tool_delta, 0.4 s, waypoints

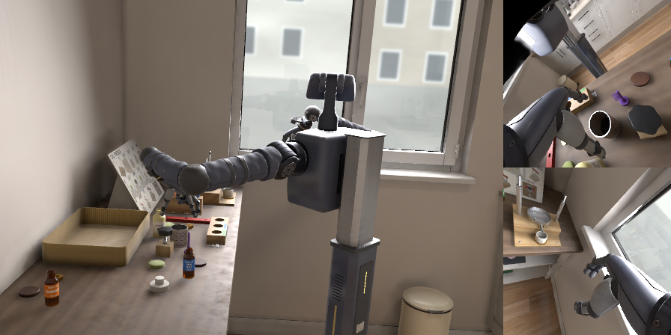R 202 441 2301, 0 100 0, -69 0 72, 57, tips 15 11 124, 24 83 125, 6 83 125, -10 40 66, -21 39 59. L -223 563 1698, 0 100 0, -100 0 -7, 96, tips 15 12 123, 24 -103 125, 6 -106 125, -10 -39 70, -21 -38 63. Base. Camera 682, 1 22 98, 100 -6 0

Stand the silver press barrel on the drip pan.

R500500500500500500499t500500500i500499500m500500500r500500500l500500500 L500500501500500500498t500491501i500501500m500504500r500499495l500499497 B500500500
